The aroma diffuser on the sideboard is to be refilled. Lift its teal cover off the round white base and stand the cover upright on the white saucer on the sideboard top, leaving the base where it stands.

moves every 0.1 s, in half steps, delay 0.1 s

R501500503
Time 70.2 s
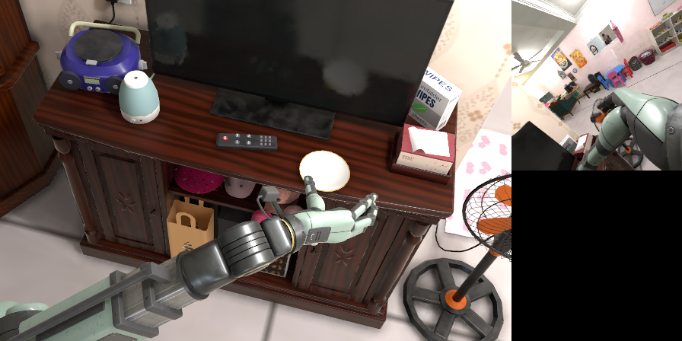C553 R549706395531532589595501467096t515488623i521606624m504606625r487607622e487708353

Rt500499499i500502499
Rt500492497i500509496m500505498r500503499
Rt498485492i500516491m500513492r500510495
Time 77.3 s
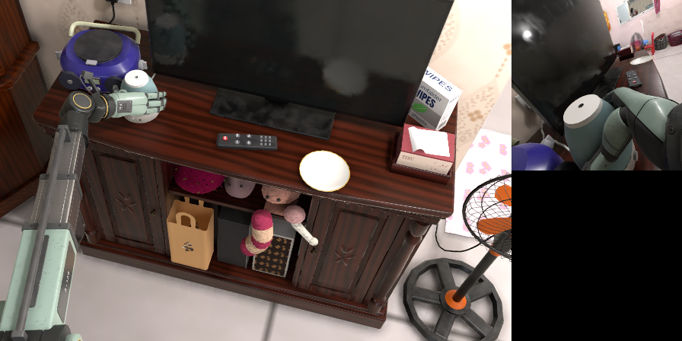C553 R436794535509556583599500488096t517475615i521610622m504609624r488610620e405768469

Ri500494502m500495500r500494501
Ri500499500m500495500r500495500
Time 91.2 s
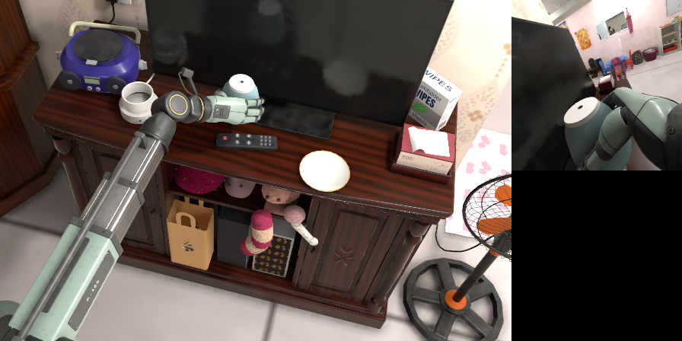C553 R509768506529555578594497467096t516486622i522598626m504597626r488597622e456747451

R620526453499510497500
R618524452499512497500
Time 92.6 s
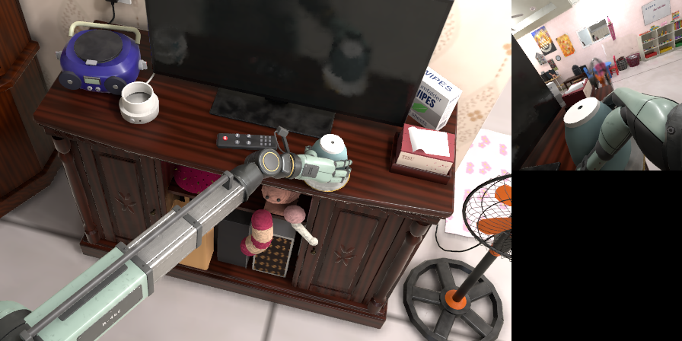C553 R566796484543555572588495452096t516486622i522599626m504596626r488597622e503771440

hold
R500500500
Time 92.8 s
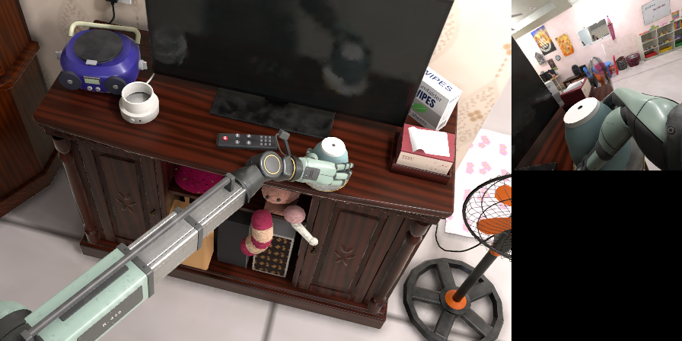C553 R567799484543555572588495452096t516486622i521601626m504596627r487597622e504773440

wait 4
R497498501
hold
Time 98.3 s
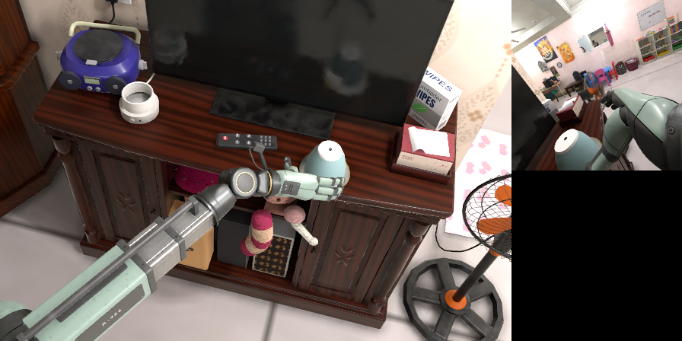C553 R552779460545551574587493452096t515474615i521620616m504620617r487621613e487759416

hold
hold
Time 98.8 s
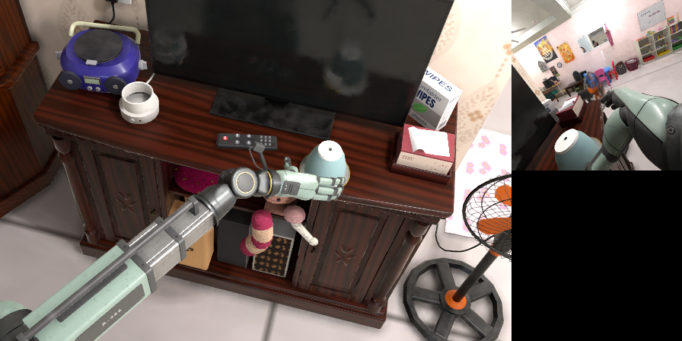C553 R552779460545551574587493452096t515474615i521620616m504620617r487621613e487759416

done
